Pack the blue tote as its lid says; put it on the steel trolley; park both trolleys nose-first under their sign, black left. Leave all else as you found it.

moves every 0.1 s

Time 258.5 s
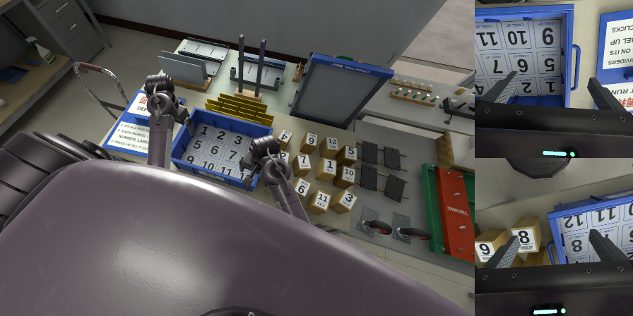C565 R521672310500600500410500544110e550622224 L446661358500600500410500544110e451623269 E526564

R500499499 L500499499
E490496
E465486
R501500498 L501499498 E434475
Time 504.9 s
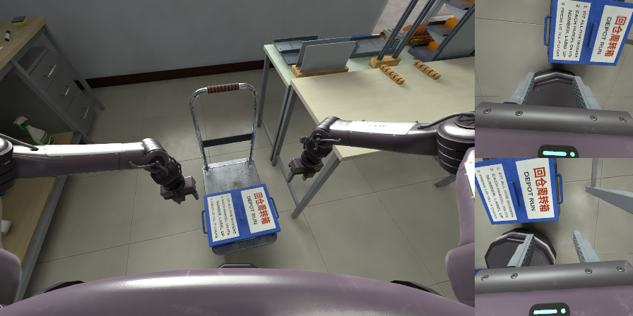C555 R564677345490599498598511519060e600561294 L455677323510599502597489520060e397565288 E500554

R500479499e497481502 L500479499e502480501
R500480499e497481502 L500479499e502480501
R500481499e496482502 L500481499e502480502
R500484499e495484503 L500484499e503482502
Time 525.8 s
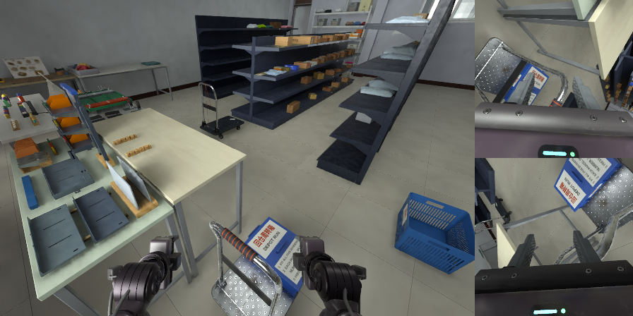C535 R550643328500571571500571429060e578630209 L455643329500570571500429570060e429629207 E500534

B509565453
B509567452
B509568452
B510567452
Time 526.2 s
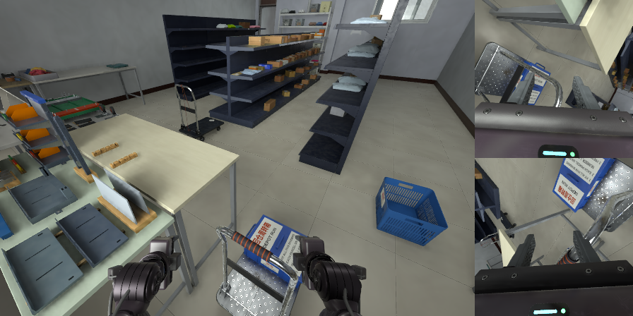C535 R550643328500571571500571429060e578630209 L455643329500570571500429570060e430629207 E500534

B510566452
B509564454
B508561456
B507557459
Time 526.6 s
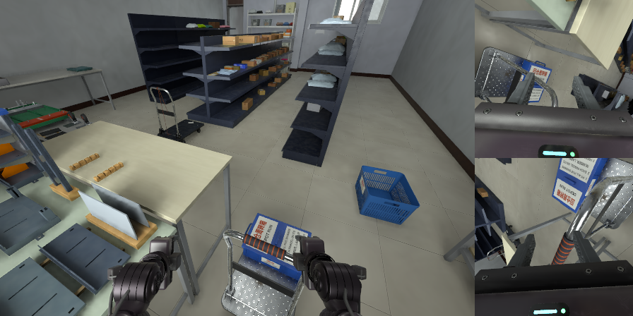C535 R550642328500571571500571429060e578630209 L455643328500570571500429570060e430629207 E500534

B507552463
B506547466
B505541470
B504535475
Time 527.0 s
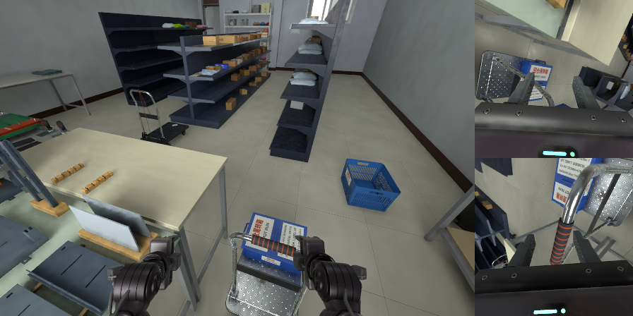C535 R550643328500571570500570429060e577630208 L455643328500571571500429571060e429629208 E500534

B503528480
B502521485
B501513491
B501505496
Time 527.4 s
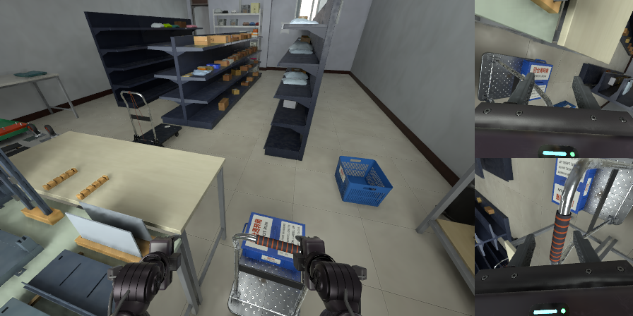C535 R551642328500571570500570429060e575630207 L456643328501570571500429570060e427629208 E500534

hold
hold
hold
hold
